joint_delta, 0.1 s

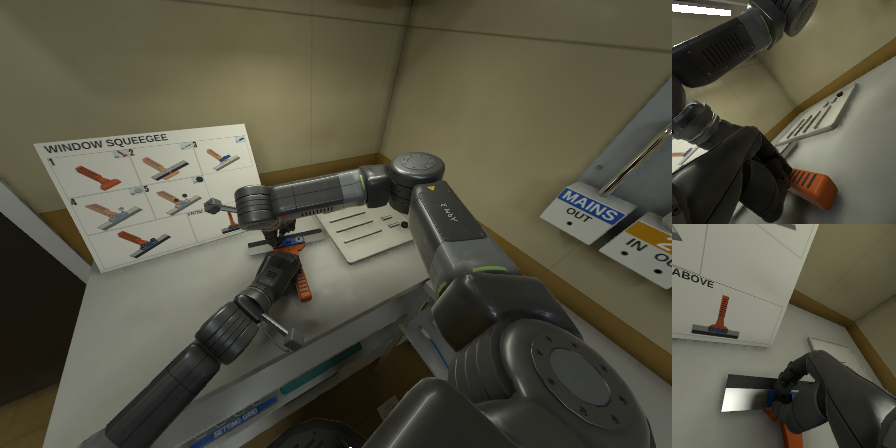R joints 98 40 -100 104 53 -94 111, 546 -223 837, 0 0 -100, 71 -71 0, 16, tips 15 32 124, 24 61 125, 6 65 125, -10 41 57, -22 41 52. L joints 48 7 -70 105 10 -40 32, 421 -218 831, 31 -52 -79, -41 68 -61, 0, tips 21 -44 80, 17 -51 125, 6 -44 74, -10 -40 66, -22 -39 60. Torso joints 209. Base. Head -39 36. Camera 125 -55 1301, 55 -50 -67, -62 -78 8

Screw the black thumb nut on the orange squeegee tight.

R501498502499505492503485t501515495i498492497m499490496r500501499l500500499 L498501497493499499499500t501500500i500502499m500500501r500500500l500500500 B500500500
